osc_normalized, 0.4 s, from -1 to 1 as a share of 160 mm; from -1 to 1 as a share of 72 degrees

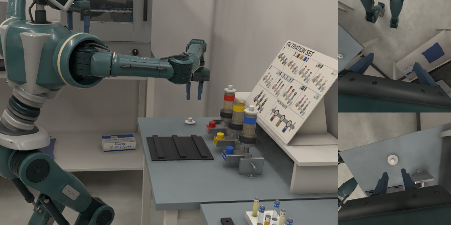R 554 -277 885, 0 0 -100, 79 -61 0, 36. L 308 185 1120, 0 0 -100, 0 100 0, 110. Base. Camera -724 -1324 1391, 69 64 -33, 69 -72 5

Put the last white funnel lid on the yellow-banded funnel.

[0.003, 0.052, -0.352, 0.000, 0.000, 0.000, 0.34, 0.000, 0.000, 0.000, 0.000, 0.000, 0.000, -1.00, 0.000, 0.000, 0.000]
